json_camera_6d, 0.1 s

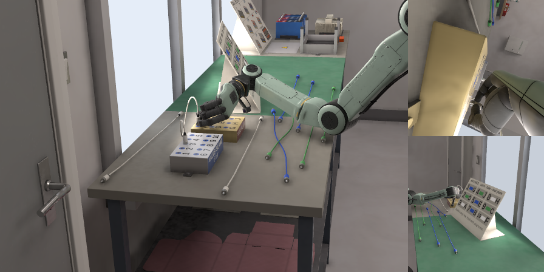R -26 -47 1885, -91 41 1, 14 33 -94, 0, tips 23 43 129, 24 68 131, 8 54 76, -13 52 67. Base. Camera 673, -4 -94 -35
{"arm": {"position": [-0.026, -0.047, 1.885], "rotation": [0.391, 0.850, 0.352, 0.135, 0.326, -0.936], "gripper": 0.000, "thumb": [0.023, 0.043, 0.129], "index": [0.024, 0.068, 0.131], "middle": [0.008, 0.054, 0.076], "ring": [-0.013, 0.052, 0.067]}, "base": [0.000, 0.000, 0.000]}

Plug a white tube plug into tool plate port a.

{"arm": {"position": [-0.026, -0.032, 1.892], "rotation": [0.399, 0.848, 0.349, 0.133, 0.323, -0.937], "gripper": 0.000, "thumb": [0.026, 0.059, 0.121], "index": [0.028, 0.051, 0.120], "middle": [0.008, 0.054, 0.076], "ring": [-0.013, 0.052, 0.067]}, "base": [0.000, 0.000, 0.000]}
